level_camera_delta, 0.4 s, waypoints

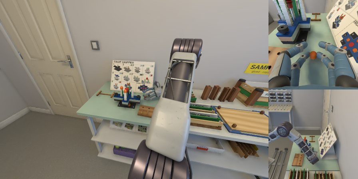R 95 468 682, -89 45 12, 13 0 99, 29, tips 19 -23 146, 18 23 147, -18 16 150, -18 -17 152. Base. Head -52 31. Camera 511, 0 51 86, 100 0 0

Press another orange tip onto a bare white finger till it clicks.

R500505500500500500499t500501500i500500500m500490497r500511496 B500500500
